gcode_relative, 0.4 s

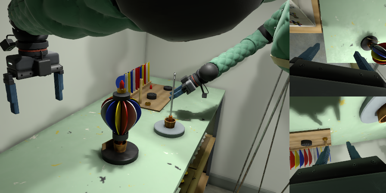R 601 -97 111, 67 37 -64, -48 88 1, 54. L 579 624 291, 0 0 -100, 0 -100 0, 110. Base. Camera 15 947 547, 55 -76 -35, -80 -60 6

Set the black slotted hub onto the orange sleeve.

T1 G91 G1 X82.1 Y-73.6 Z-16.2 A-0.2 B0.0 C-16.4 S71.3
T2 G91 G1 X-0.2 Y-0.3 Z0.3
